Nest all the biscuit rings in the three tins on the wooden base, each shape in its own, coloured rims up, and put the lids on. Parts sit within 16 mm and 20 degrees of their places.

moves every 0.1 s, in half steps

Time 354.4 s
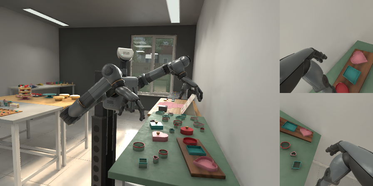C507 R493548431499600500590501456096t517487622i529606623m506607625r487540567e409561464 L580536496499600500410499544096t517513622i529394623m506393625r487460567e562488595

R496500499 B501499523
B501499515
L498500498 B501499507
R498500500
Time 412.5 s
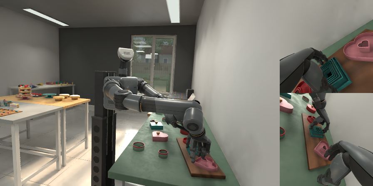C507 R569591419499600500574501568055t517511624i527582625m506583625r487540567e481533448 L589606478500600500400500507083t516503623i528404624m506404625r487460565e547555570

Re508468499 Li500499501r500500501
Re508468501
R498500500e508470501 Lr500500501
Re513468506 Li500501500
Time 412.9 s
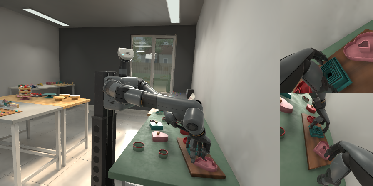C507 R569590419499600500574501568055t517511624i527582625m506583625r487540567e483526448 L590606478500600500400500507084t516503623i528403625m506403625r487460566e547555570

Re518470504
Re515474506
R498500516e498470502 L500490502
R492500543 L500472502
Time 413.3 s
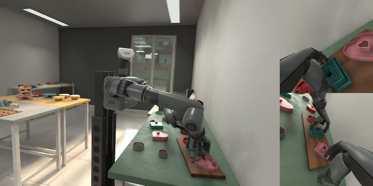C507 R569591420500600500574500568055t517511624i527582625m506583625r487540567e485519449 L589605478500600500400500507083t516503623i528404625m506403625r487460567e548555570

R486500575 L504448513500504500500e526482518
R480502604 L515426536500508500500
R480502622 L532434567500512500500
R481502631 L550464597500516500500
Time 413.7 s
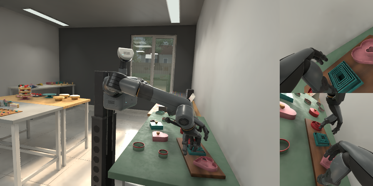C507 R565591440499600499574501567055t517511624i527582625m506583625r487540567e472511446 L593592485500600500401500512083t516503623i528404625m506403625r487460567e556553579

R481502631e468466500 L559488615500520500500e552516622
R481504631e479466503 L561498617500520500500e541512629
R479504626e489470507 L557500617502520502500e526508622
R477504626e499472508 L555500616502520502500e515504619
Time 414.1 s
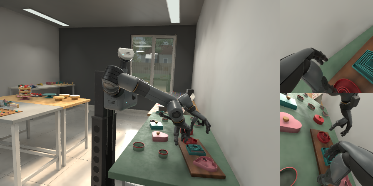C507 R562592468499600499574501567055t517511624i527582625m506583625r487540567e467504447 L605591511500600500404500527083t516503623i528404625m506403625r487460567e565556607

R477502626e511470511 L555500614500520500500e505496618
R479502626e522466515 L557500617500518500500
R480502620e535462523 L558500613500518500500
R481504612 L553500604502518500500
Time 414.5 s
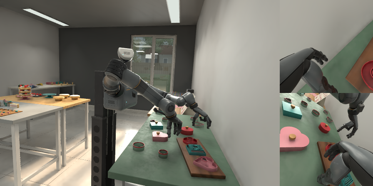C507 R557593495499600499574501568055t517511624i527582625m506583625r487540567e472496450 L618591536500600499409500541083t516503623i528404625m506403625r487460567e564554632

R482504605 L550500597502516500500
R480504604502500500500 L546500593500516500500
R480504606 L546500593500516500500
R481502611502500500500 L542502582500512500500
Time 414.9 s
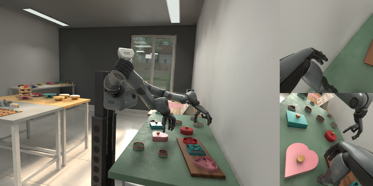C507 R553594519499600499574502568055t517511624i527582625m506583625r487540567e480498452 L628591557500600500415500552083t516503623i528404625m506403625r487460567e560550648

R483502617 L535506567500508500500
R484504623e567552515 L521506543
R481504625e578548533 L508502517
R481502625e583546543 L502500502
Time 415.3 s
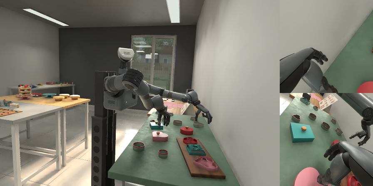C507 R549595545499600499574502568055t517511624i527582625m506583625r487540567e494509456 L633592567500600500417500556083t516503623i528404625m506403625r487460567e558547653

R480502622e583548555
R480504622e583544572
R479504624e580536581
R481504625e574532595 Le502492500
